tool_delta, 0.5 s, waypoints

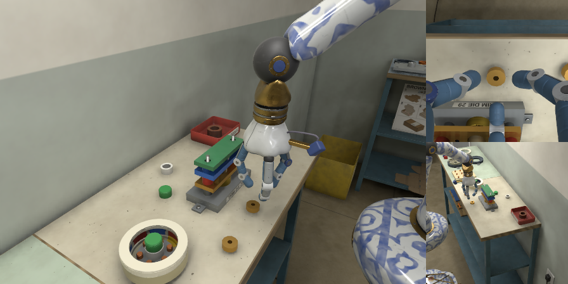R 101 358 481, -1 100 1, -88 0 -47, 39, tips 0 -28 147, 23 14 146, -23 13 146. Base. Camera 431, 0 47 88, 100 0 0

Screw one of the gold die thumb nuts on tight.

R488507545500500501503t500500501i501501501m498501501 B500500500
